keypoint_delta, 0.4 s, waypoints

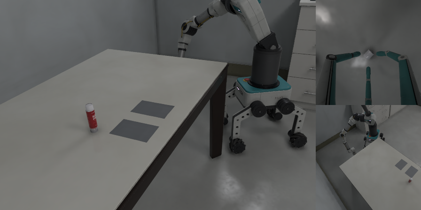R 151 1132 1871, 0 100 0, -53 0 85, 59, tips 0 -35 199, 31 18 199, -31 18 199. Base. Camera 1194, -3 50 87, 100 6 0

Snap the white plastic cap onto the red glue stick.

R500500499542500568460500435t500499500i501500500m500500500 B500500500
